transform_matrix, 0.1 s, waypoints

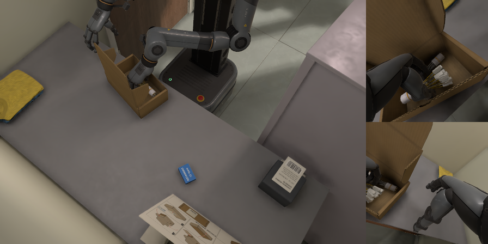R 502 -169 143, 2 9 -100, 99 -16 0, 96, tips 17 -13 122, 29 104 124, 6 107 125, -18 107 121. L 530 27 39, -10 -3 -99, -97 22 9, 37, tips 16 -12 123, 26 -70 125, 6 -62 122, -14 -58 120. Base. Camera 1022 601 1146, -37 -26 -89, -59 81 1
right matrix: 0.158 0.987 0.016 0.502 0.983 -0.159 0.093 -0.169 0.094 0.001 -0.996 0.143; gripper: 0.096; thumb: 0.017 -0.013 0.122; index: 0.029 0.104 0.124; middle: 0.006 0.107 0.125; ring: -0.018 0.107 0.121
left matrix: -0.213 -0.972 -0.102 0.530 -0.976 0.217 -0.035 0.027 0.056 0.092 -0.994 0.039; gripper: 0.037; thumb: 0.016 -0.012 0.123; index: 0.026 -0.070 0.125; middle: 0.006 -0.062 0.122; ring: -0.014 -0.058 0.120
base: 0.000 0.000 0.000

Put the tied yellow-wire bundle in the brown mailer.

right matrix: 0.158 0.987 0.012 0.503 0.983 -0.159 0.093 -0.168 0.094 -0.003 -0.996 0.142; thumb: 0.018 -0.012 0.122; index: 0.029 0.107 0.123
left matrix: -0.208 -0.966 -0.150 0.527 -0.976 0.216 -0.033 0.028 0.064 0.140 -0.988 0.023; gripper: 0.056; thumb: 0.016 -0.008 0.123; index: 0.027 -0.080 0.125; middle: 0.006 -0.084 0.125; ring: -0.016 -0.081 0.120
